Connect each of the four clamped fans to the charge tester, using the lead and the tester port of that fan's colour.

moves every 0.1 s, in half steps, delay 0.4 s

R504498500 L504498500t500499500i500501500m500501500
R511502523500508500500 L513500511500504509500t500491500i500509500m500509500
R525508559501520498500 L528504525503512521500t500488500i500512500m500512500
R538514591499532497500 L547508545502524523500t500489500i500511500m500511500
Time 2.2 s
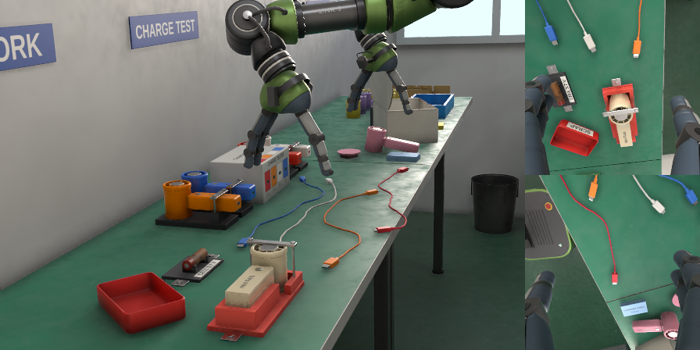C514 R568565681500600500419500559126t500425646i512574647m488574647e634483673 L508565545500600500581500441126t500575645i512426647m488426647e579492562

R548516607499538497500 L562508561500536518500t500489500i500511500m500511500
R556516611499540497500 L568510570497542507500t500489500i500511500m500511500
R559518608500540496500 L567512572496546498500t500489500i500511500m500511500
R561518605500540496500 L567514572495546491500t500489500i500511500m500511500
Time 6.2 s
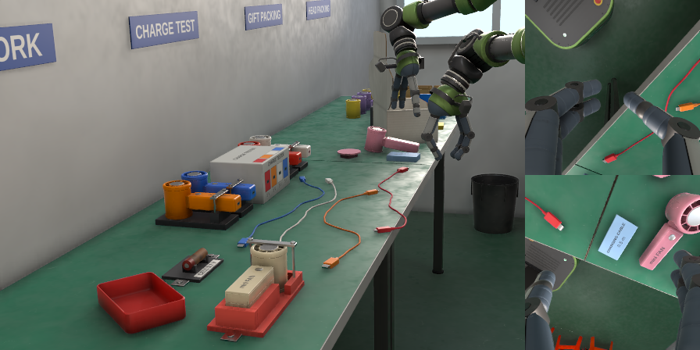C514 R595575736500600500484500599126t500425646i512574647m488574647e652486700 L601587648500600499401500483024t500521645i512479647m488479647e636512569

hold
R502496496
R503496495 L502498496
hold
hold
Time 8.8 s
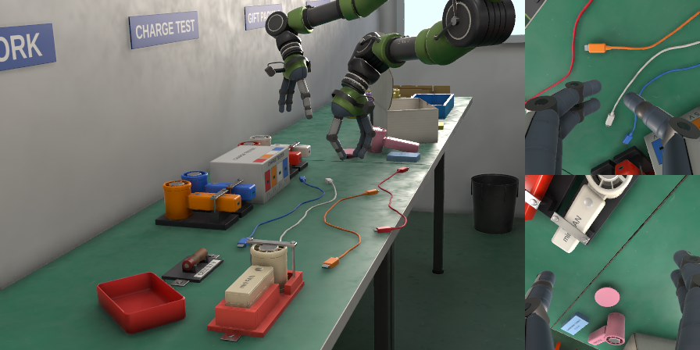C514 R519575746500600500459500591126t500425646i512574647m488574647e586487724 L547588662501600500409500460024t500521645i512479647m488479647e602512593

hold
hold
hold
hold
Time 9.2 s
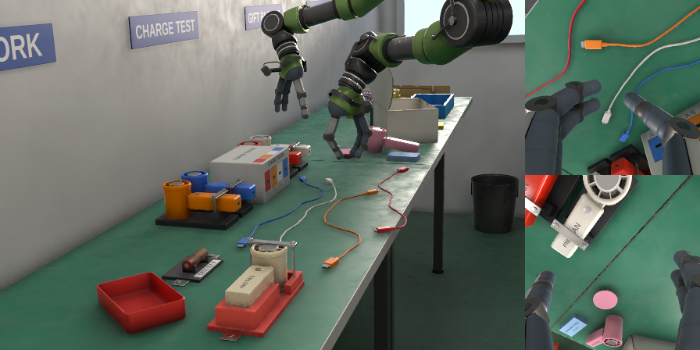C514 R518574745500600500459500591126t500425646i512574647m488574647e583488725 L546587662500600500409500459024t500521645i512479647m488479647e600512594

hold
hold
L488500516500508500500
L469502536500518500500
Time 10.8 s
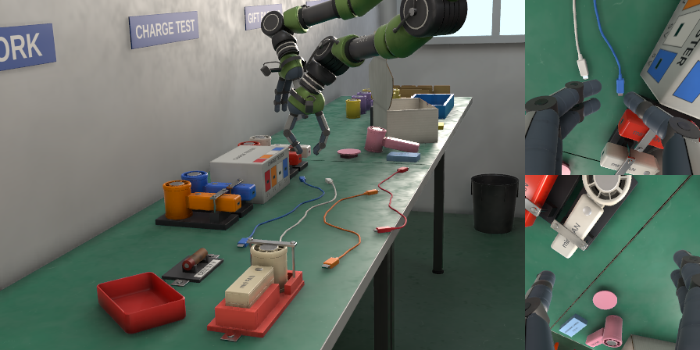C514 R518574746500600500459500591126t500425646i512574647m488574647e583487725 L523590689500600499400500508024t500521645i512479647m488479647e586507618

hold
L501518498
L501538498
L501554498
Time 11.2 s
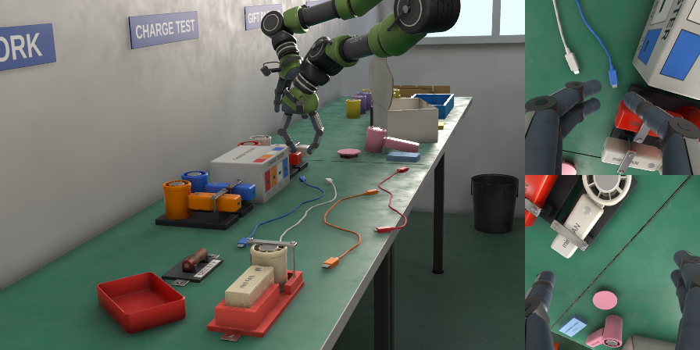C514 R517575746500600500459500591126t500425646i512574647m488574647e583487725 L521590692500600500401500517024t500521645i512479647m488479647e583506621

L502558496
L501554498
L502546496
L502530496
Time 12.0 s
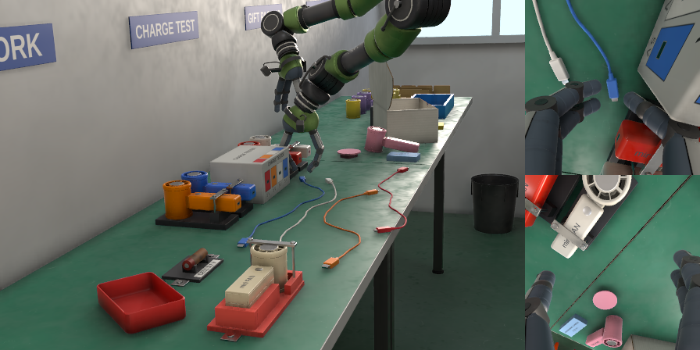C514 R517574746500600500459500591126t500425646i512574647m488574647e583487725 L521602692500600500401500516024t500521645i512479647m488479647e580504626

hold
L501498498
L500500500
L500504500500502500500
L500506500
L501510498
L502510496
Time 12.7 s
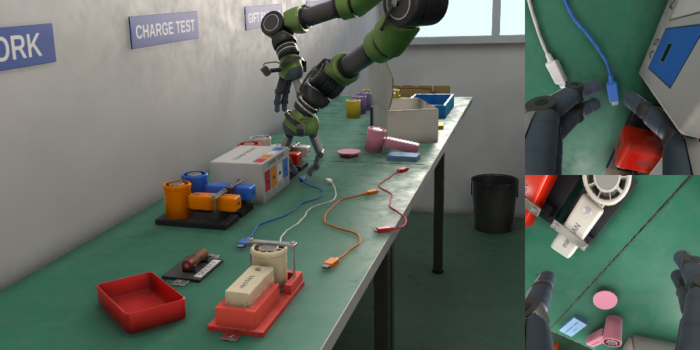C514 R518575746500600500459500591126t500425646i512574647m488574647e583487725 L521604692500600500401500517024t500521645i512479647m488479647e579503627

L502510496
L502510496
L501510498
L501510498
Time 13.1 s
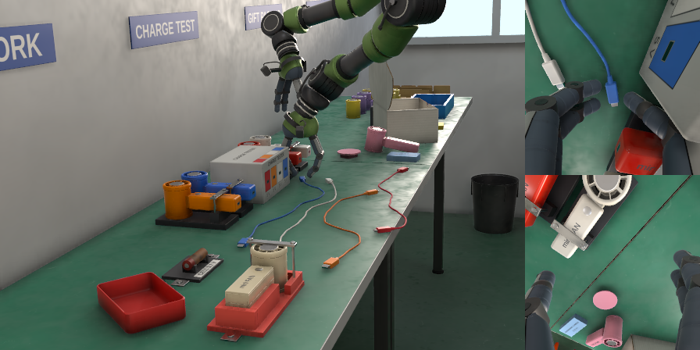C514 R518575746500600500459500591126t500425646i512574647m488574647e583487725 L521605693500600500402500517024t500521645i512479647m488479647e578502628

L501510498
L502510496
L502498496
hold
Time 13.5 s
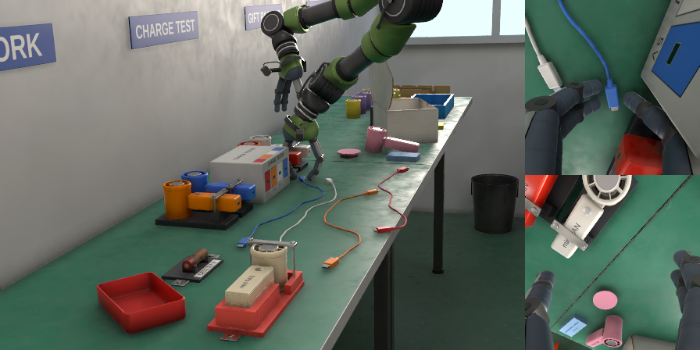C514 R518574746500600500459500591126t500425646i512574647m488574647e583487725 L521607693500600500402500517024t500521645i512479647m488479647e577501630

hold
Lt500501500
Lm500501500
Li500501500
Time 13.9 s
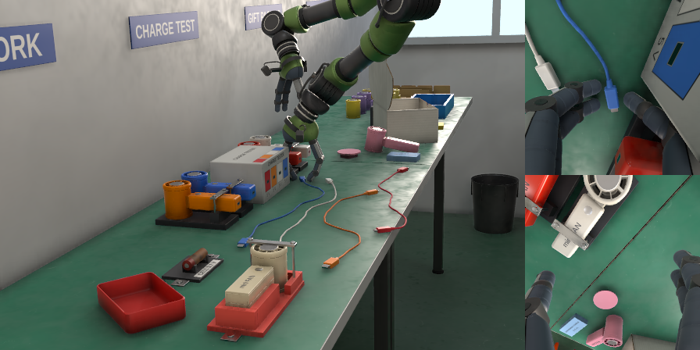C514 R518574745500600500459500591126t500425646i512574647m488574647e583487725 L521608693500600500402500517025t500521645i512479647m488479647e576500631

L503498499t500496500i500505500m500505500
L503500499m500505500
L501502498t500495500i500505500m500505500
L501504498t500495500i500505500m500505500
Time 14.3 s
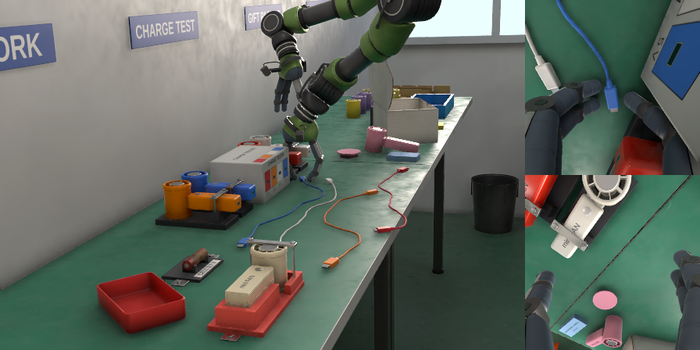C514 R518575746500600500459500591126t500425646i512574647m488574647e583487725 L520608693500600500402500517025t500522645i512479647m488479647e576501631

Li500505500m500505500
Lt500495500i500506500m500505500
Lt500495500m500506500
Lt500500499i500501500m500506500
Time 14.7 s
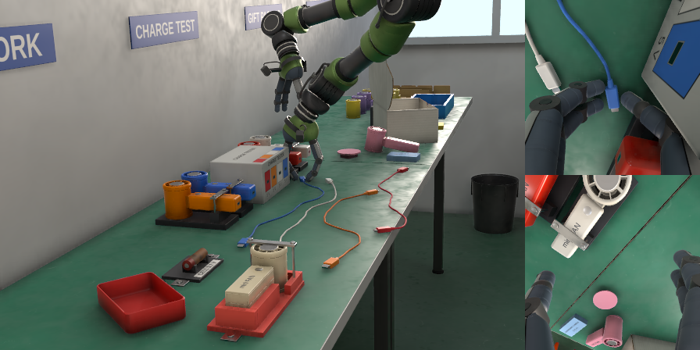C514 R518574746500600500459500591126t500425646i512574647m488574647e583487725 L521608693500600500402500517017t500518645i512483647m488484647e576501631

L502504496t500496498i500505498m500503498
Lt500489495i500511496m500508496
L500502496t500482492i500515494m500513494
Lt500481491i500516494m500514494
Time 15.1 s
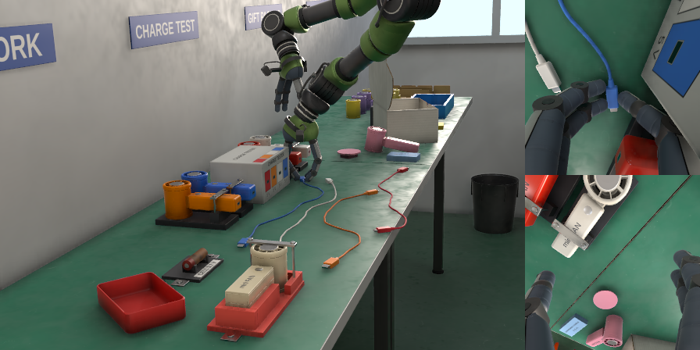C514 R518574745500600500459500591126t500425646i512574647m488574647e583487725 L521608693500600500402500517011t500514646i512484648m488488647e576500632

hold
Lt500483492
hold
hold
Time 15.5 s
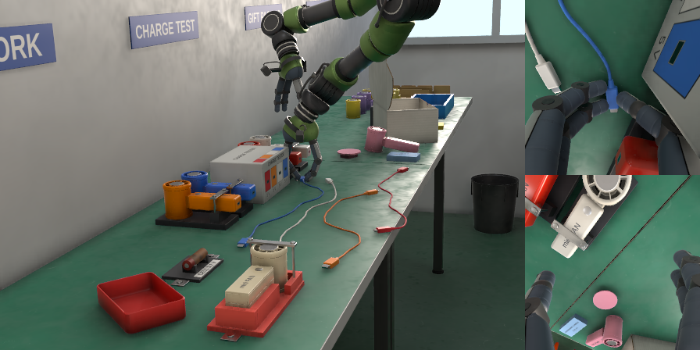C514 R518574746500600500459500591126t500425646i512574647m488574647e582487725 L521608693500600500402500517008t500513644i512486646m488489646e576500632

L501480498
L502460496
L501430498t500486494i500513495m500513495
L504408497t500489496i500511496m500510496
L504392497
L503388493t500486494i500512495m500512495
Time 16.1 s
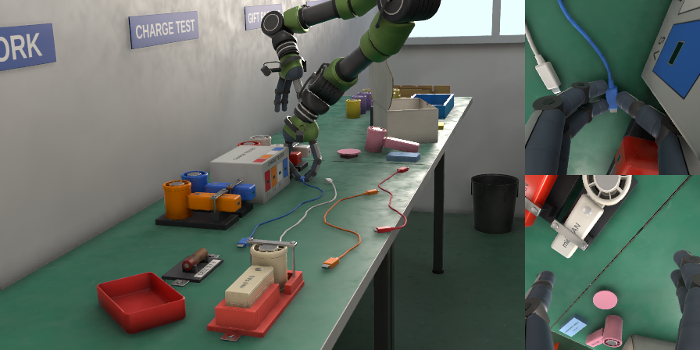C514 R518574746500600500459500591126t500425646i512574647m488574647e583487725 L521608693500600500402500517007t500512644i512486646m488489646e576501631

L498400477501500498500t500484493i500514495m500513495
L493418454t500482492i500515494m500514494
L486446427500498500500
L483470405500492500500
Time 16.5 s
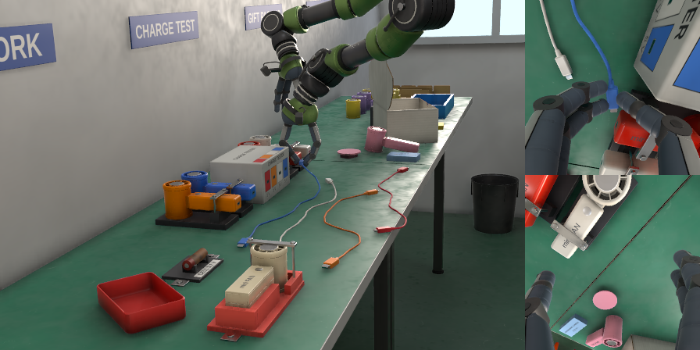C514 R517574746500600500459500591126t500425646i512574647m488574647e583487725 L520595693500600500401500517008t500513645i512486646m488489646e582505622

L479486390500480500500t500483492
L479494386500466500500t500488495i500510496m500510496
L479498386499456502500i500511496
L479500386499452502500
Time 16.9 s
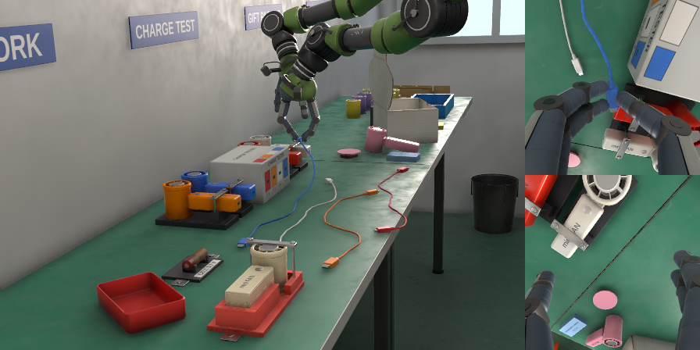C514 R518575746500600500459500591126t500425646i512574647m488574647e583487725 L519580687500600500401500517007t500513645i512487646m488490646e586508614

L477500385499450502500
L477500385499450502500
L477498387498450504500
L479498386498452504500t500485493i500512495m500512494
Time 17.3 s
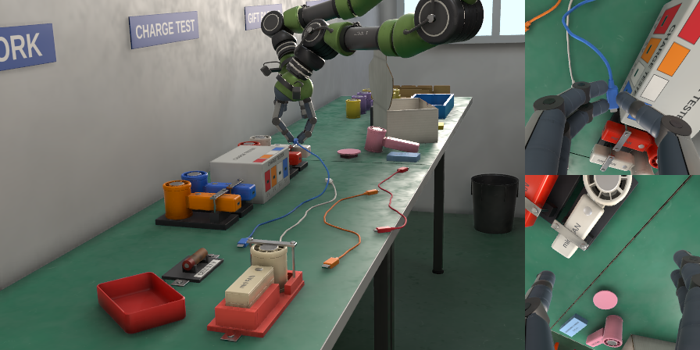C514 R518574745500600500459500591126t500425646i512574647m488574647e583487725 L516579669500600501400500502007t500513645i512486646m488490646e591511605

L479500386498452504500t500487495i500511496m500510496
L479502386497452501500
L478510388497450501500m500510496
L479522395497450501500t500487494
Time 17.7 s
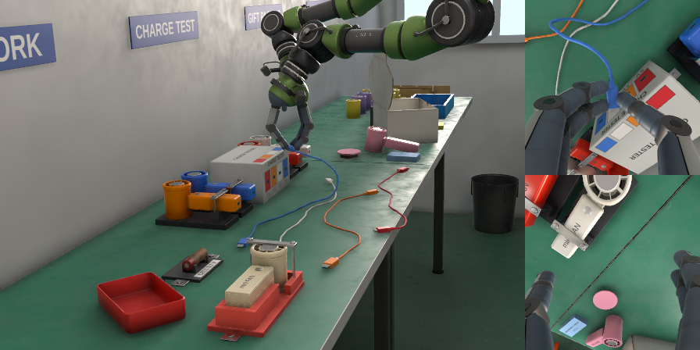C514 R518574746500600500459500591126t500425646i512574647m488574647e583487725 L512579651499600501403499474007t500513645i512486646m488490646e595511599

L485548415497450501500i500510496m500509496
L486570442497450501500m500510496
L482580473497450501500i500511496
L473574496496452503500
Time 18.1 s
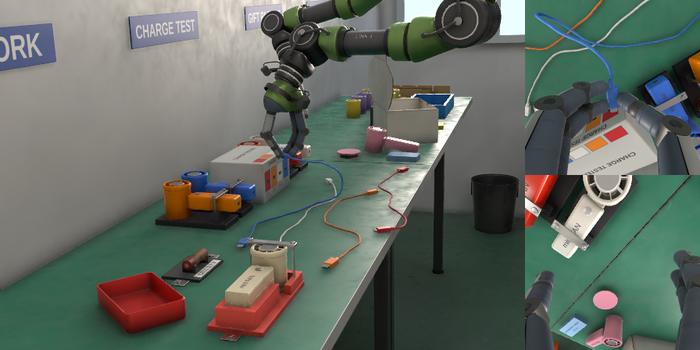C514 R518574745500600500459500591126t500425646i512574647m488574647e583487725 L508579632498600500414498449007t500513645i512487646m488490646e597512596

L470556508499458502500t500485493i500512495m500511495
L469538509499468502500t500483492i500514494m500513494
L479520508499480502500
Lt500485493i500512495m500511495
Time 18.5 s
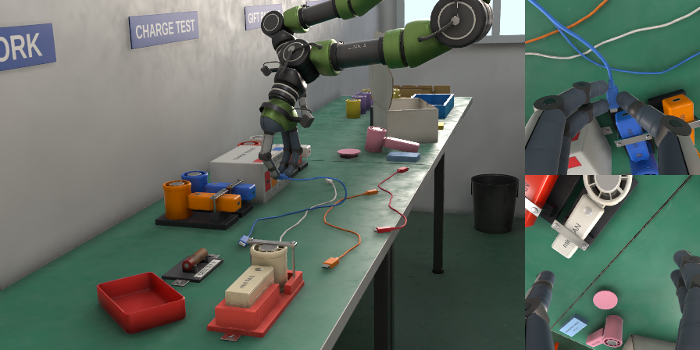C514 R518574745500600500459500591126t500425646i512574647m488574647e583487725 L505589621498600498432498427007t500513645i512487646m488490646e593511597

Lt500488495i500509497m500509497
hold
hold
Lm500509496
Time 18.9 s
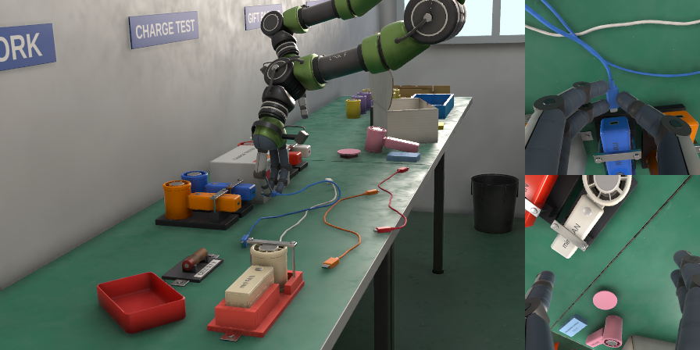C514 R517575746500600500459500591126t500425646i512574647m488574647e583487725 L500597623498600497448497414007t500513645i512487646m488490646e583510603

hold
hold
L502498501
hold
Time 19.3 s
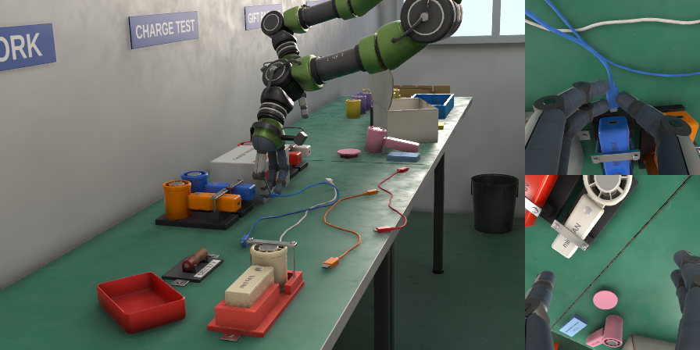C514 R518574745500600500459500591126t500425646i512574647m488574647e583487725 L500597623497600497450496414007t500513645i512487646m488490646e582509603

hold
L498498504495500502500
L495496506488500503500
L490494511482502505500
L490494511480502506500
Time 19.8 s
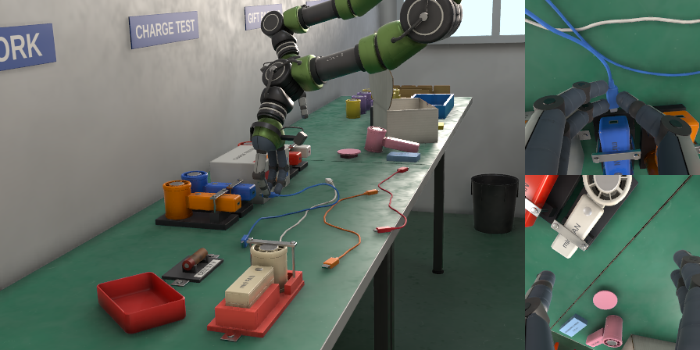C514 R517574745500600500459500591126t500425646i512574647m488574647e583487725 L499597623497600497450496414007t500513645i512487646m488490646e582509603

L489496510484502506500
L490498506
L489498504
L492498503
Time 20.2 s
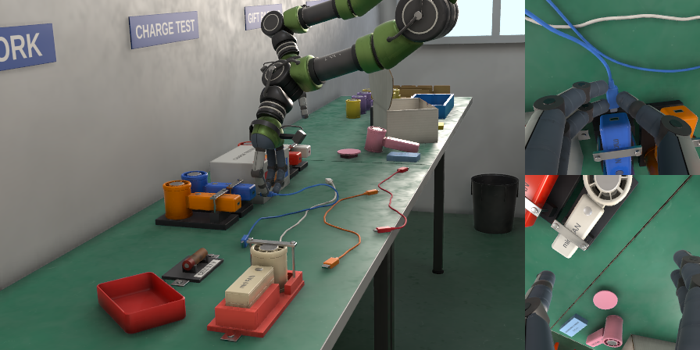C514 R518574745500600500459500591126t500425646i512574647m488574647e583487725 L498597624496599490449489414007t500513645i512487646m488490646e580509605

L489498504
L488496506t500487494i500511496m500510496
L486496507t500485493i500512495m500512495
L484496506t500483492i500514495m500513494
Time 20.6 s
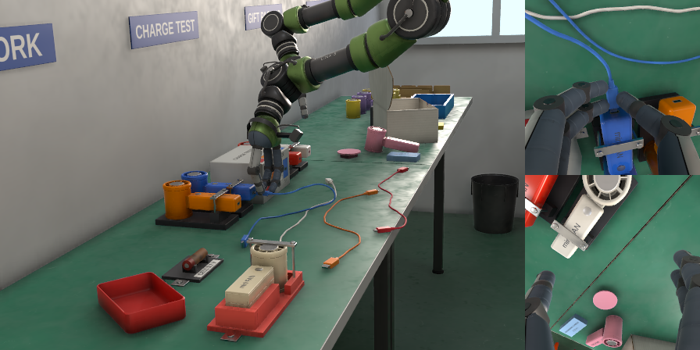C514 R517574746500600500459500591126t500425646i512574647m488574647e583487725 L496597625494599485449484415007t500513645i512487646m488490646e577508608

L481496507i500514494m500514494
L479496508t500483492
L475496510
L475496510
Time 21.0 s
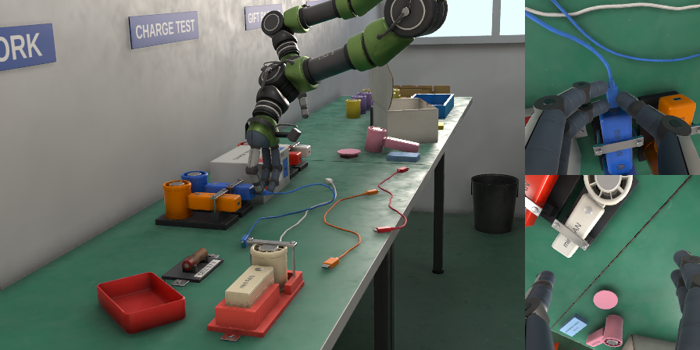C514 R518574745500600500459500591126t500425646i512574647m488574647e583487725 L496597625494599484449484415007t500513645i512487646m488490646e575507609

L477496511
hold
hold
hold
